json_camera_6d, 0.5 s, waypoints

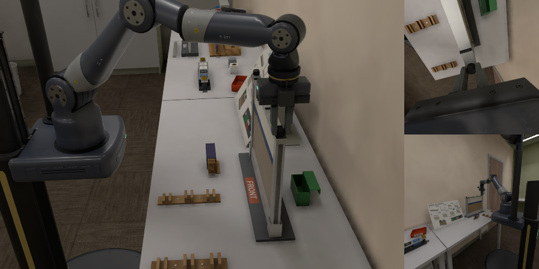R 182 -13 980, 4 88 48, 100 -5 1, 19. Base. Camera 801, -4 -87 -49
{"arm": {"position": [0.182, -0.013, 0.980], "rotation": [-0.033, -0.480, 0.876, 0.999, -0.050, 0.010], "gripper": 0.019}, "base": [0.000, 0.000, 0.000]}

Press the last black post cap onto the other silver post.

{"arm": {"position": [0.182, -0.013, 0.981], "rotation": [-0.033, -0.481, 0.876, 0.999, -0.049, 0.011], "gripper": 0.040}, "base": [0.000, 0.000, 0.000]}
